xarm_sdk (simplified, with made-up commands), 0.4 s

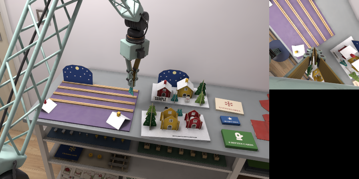R 773 -232 177, 0 2 -100, 75 -67 -1, 2. Camera -255 -398 857, 81 12 -57, 18 -98 5
arm.set_servo_cartesian([773.4, -232.3, 176.9, -179.2, -0.9, 48.2])
arm.set_gripper_position(7)

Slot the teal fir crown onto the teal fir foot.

arm.set_servo_cartesian([767.9, -331.4, 187.6, -179.7, 0.0, 33.6])
arm.set_gripper_position(0)
